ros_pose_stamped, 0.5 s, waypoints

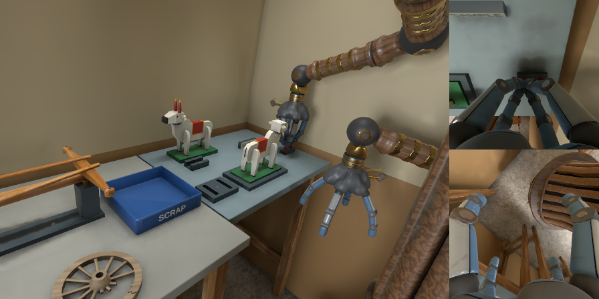R 339 58 787, 0 -1 -100, -79 62 0, 195, tips 0 -110 179, 109 0 179, 0 109 179, -109 0 179. L 724 156 878, 0 0 -100, 100 3 0, 3, tips 0 11 179, 11 0 180, 0 -11 180, -11 0 179. Base. Camera -377 456 1273, 92 -3 -39, 2 -99 11
right_pose: {position: {x: 0.3391, y: 0.0576, z: 0.7869}, orientation: {x: 0.437, y: -0.900, z: 0.003, w: 0.001}}
right_gripper: {position: 0.1954}
right_thumb: {thumb_x: 0.0000, thumb_y: -0.1096, thumb_z: 0.1789}
right_index: {index_x: 0.1094, index_y: 0.0000, index_z: 0.1790}
right_middle: {middle_x: 0.0000, middle_y: 0.1094, middle_z: 0.1790}
right_ring: {ring_x: -0.1094, ring_y: 0.0000, ring_z: 0.1790}
left_pose: {position: {x: 0.7241, y: 0.1557, z: 0.8777}, orientation: {x: 0.697, y: 0.717, z: 0.002, w: 0.001}}
left_gripper: {position: 0.0028}
left_thumb: {thumb_x: 0.0000, thumb_y: 0.0112, thumb_z: 0.1794}
left_index: {index_x: 0.0113, index_y: -0.0002, index_z: 0.1798}
left_middle: {middle_x: -0.0005, middle_y: -0.0112, middle_z: 0.1795}
left_ring: {ring_x: -0.0114, ring_y: 0.0003, ring_z: 0.1794}
base: {forward: 0.0000, left: 0.0000, turn_left: 0.000}

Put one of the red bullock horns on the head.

right_pose: {position: {x: 0.3390, y: 0.0577, z: 0.7869}, orientation: {x: 0.437, y: -0.900, z: 0.003, w: 0.001}}
left_pose: {position: {x: 0.7239, y: 0.1559, z: 0.8963}, orientation: {x: 0.697, y: 0.717, z: 0.002, w: 0.001}}
left_gripper: {position: 0.0005}
left_thumb: {thumb_x: 0.0000, thumb_y: 0.0074, thumb_z: 0.1775}
left_index: {index_x: 0.0055, index_y: -0.0001, index_z: 0.1760}
left_middle: {middle_x: 0.0005, middle_y: -0.0042, middle_z: 0.1765}
left_ring: {ring_x: -0.0066, ring_y: 0.0003, ring_z: 0.1767}
base: {forward: -0.0001, left: 0.0001, turn_left: 0.000}
